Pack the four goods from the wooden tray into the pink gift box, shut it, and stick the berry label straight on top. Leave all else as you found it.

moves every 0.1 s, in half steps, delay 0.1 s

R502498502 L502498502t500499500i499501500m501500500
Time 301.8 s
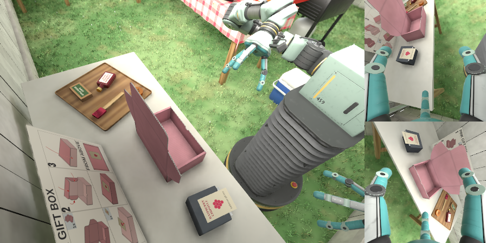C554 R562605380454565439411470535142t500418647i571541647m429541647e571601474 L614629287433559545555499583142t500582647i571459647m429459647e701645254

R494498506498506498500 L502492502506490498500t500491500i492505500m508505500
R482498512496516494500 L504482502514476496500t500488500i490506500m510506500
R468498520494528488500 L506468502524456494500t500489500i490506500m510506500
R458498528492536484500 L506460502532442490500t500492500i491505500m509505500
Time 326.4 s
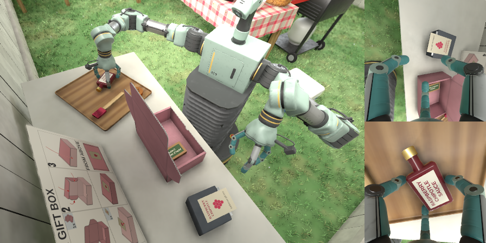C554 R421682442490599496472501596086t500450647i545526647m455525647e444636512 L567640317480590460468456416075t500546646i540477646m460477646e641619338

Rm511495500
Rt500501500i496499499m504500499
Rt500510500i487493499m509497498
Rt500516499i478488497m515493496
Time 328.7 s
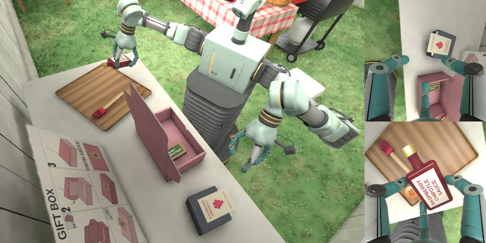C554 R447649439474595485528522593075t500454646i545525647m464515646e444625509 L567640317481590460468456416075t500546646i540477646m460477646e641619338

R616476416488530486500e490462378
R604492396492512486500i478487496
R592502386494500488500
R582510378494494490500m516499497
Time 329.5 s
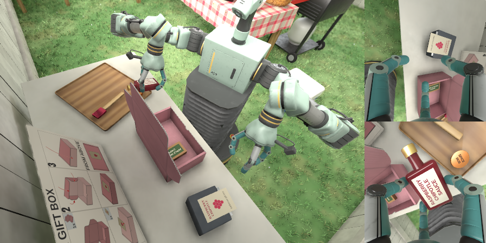C554 R481649400484596479544526586074t500454646i545525647m464515646e445617463 L567640317480590460468456416075t500546646i540477646m460477646e641619338

R572518376494494492500
R570518376496492492500m515500497e554526384
R568516378494494492500e558530392
R560514394494494494500i478487496
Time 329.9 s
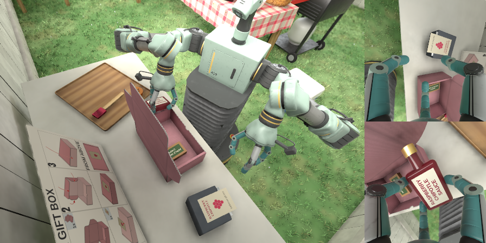C554 R494652376490597476542526587074t500454646i545525647m465515646e454620440 L567640317480590460468456416075t500546646i540477646m460477646e641619338

R548512416494496496500
R528504452496498498500m516500497
R510500480
R500496500
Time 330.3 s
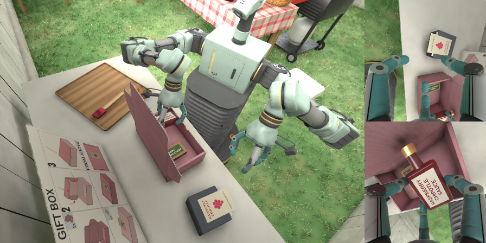C554 R503655362493596474541527587074t500454646i546524647m465515646e463623426 L567640316480590461468456416075t500546646i540477646m460477646e641619338

hold
hold
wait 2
R498496504
R498496506
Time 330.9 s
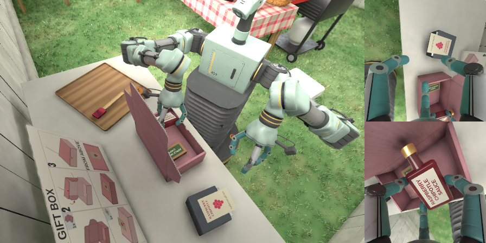C554 R503655362493596473541527587074t500454646i546524647m465515646e463624426 L567640316480590461468456416075t500546646i540477646m460477646e641619338

hold
Rm516501497
hold
hold
R498510500508500500500
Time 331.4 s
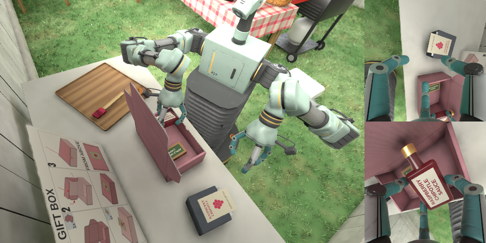C554 R502655362493596473541527587074t500454646i546524647m465515646e463624427 L567640317480590461468456416075t500546646i540477646m460477646e641619338

R498524498516502502500i477489496m514497497
R498542496526502502500
R500550496532504504500
R500556496534504504500
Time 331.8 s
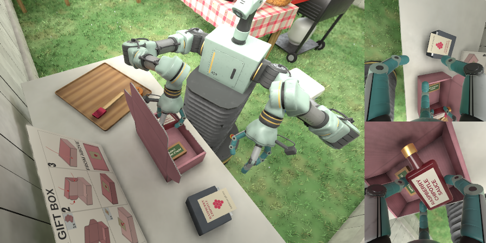C554 R502661361493598484542517589074t500454646i545525647m465514646e465624424 L567640317480590461468456416075t500546646i540477646m460477646e641619338

R500558496534504504500i478488496
R498560498524502504500m515499497
R498562500512502502500
R498558502
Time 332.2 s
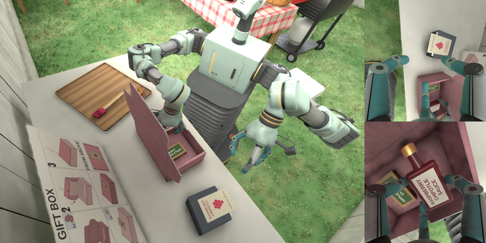C554 R502672361490599504543501590074t500455646i545525647m465514646e471625418 L567640316480590461468456416075t500546646i540477646m460477646e641619338

R500550502
R500536504
R500526504t500505500i483490498m510498498
Rt500502500i494497500m504500500
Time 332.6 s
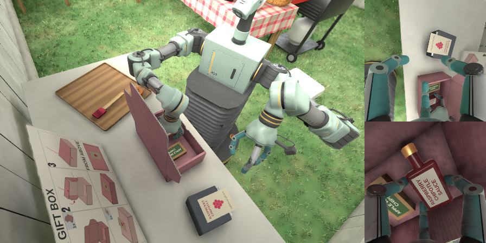C554 R502682361490599504544501590074t500455646i545525647m465514646e470632417 L567640317480590461468456416075t500546646i540477646m460477646e641619338

Rt500499500i501500500m499500500
Rt500498500i502501500m498502500
Rt500496500i502501500m497502500
Rt500495500i503502500m497503500
Rt500490500i507505500m486512500
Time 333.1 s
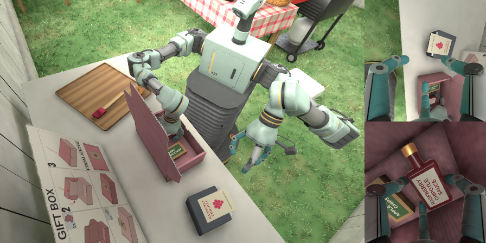C554 R502683361490599504544501590079t500452646i548526647m462515646e470633417 L567640317480590461468456416075t500546646i540477646m460477646e641619338

Rt500493500i505504500m489512501
R500498502i501502499
Ri497499499m498505500
Ri496498500
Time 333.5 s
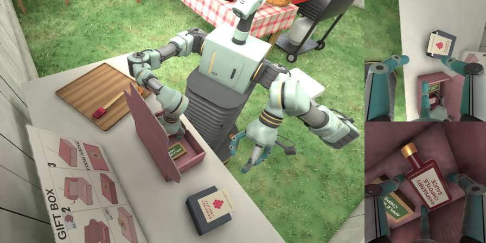C554 R502683361490599504544501590098t500444646i553530647m451526647e470633417 L567640317480590461468456416075t500546646i540477646m460477646e641619338

hold
hold
R500464504e504488498
R502430504496500500500e504462502
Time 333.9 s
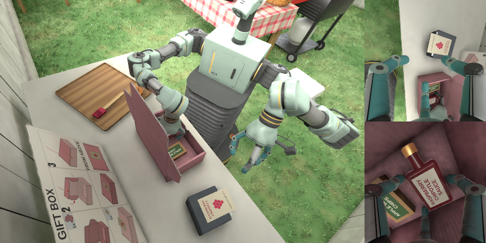C554 R502683361490599504544501590096t500444646i549528647m451528646e470633417 L567640317480590461468456416075t500546646i540477646m460477646e641619338

R506390508478498498500e488450518
R508374516458496496500m501500500
R496374538448494498500t500503500i495498500m506497500
R478392558448494502500i497499500m503498500
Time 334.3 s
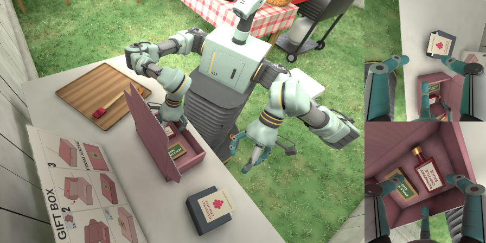C554 R503663362491599487542515589096t500444646i549528647m452528646e467626421 L567640316480590461468456416075t500546646i540477646m460477646e641619338

R450422584462496510500t500504500i496498500m503498500
R428452604476496516500t500503500i496498500m504498500
R414472618486498520500t500503500i496498500m504498500
R410482624490498520500t500505500i496498500m505498500e438498630
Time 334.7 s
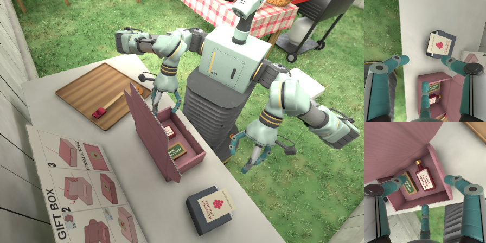C554 R493650377485592464538539584086t500448646i544526647m456525646e455621438 L567640317480590461468456416075t500546646i540477646m460477646e641619338

R412492626496498520500t500505500i496497500m504498500
R416504628502496518500t500505500
R422516628512492512500t500502500i496498499m503498500
R428528628522490508500t500507499i490494498m510494498
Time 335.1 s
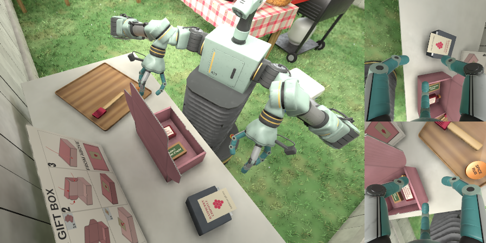C554 R477649400475589461531545584076t500454646i540523647m461523646e444621464 L567640317480590461468456416075t500546646i540477646m460477646e641619338

R434542626530488506500t500502500i497498500m503498500
R440552620534488504500t500500501i501501500m498501500
R456556592532488496500t500498501m495503501
R472554558526492486500
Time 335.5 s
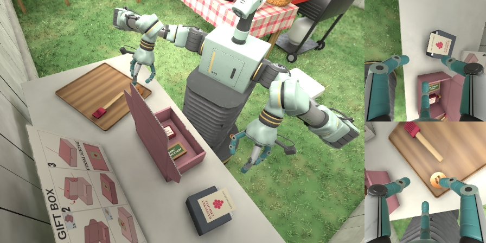C554 R464658423474594476523530593070t500456647i536521646m464521646e441624489 L567640317480590461468456416075t500546646i540477646m460477646e641619338

R486536526516496488500
R496518508508500494500
hold
hold
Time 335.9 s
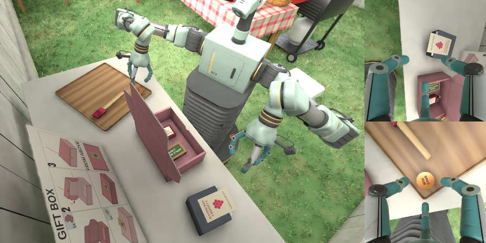C554 R462664428481597484522520596073t500455647i538522646m462522646e441628496 L567640317480590461468456416075t500546646i540477646m460477646e641619338

R502496502500500500500
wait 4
R502498500
R502498498
hold
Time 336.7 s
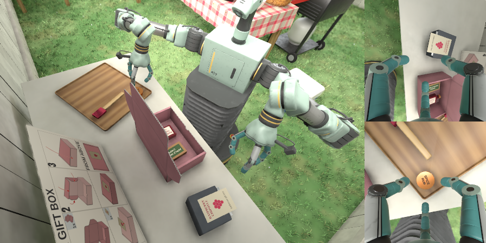C554 R462664428481597485522519596073t500455647i538522646m462522646e441628496 L567640317480590460468456416075t500546646i540477646m460477646e641619338

hold
hold
R498514498504500494500
R494534494510500488500
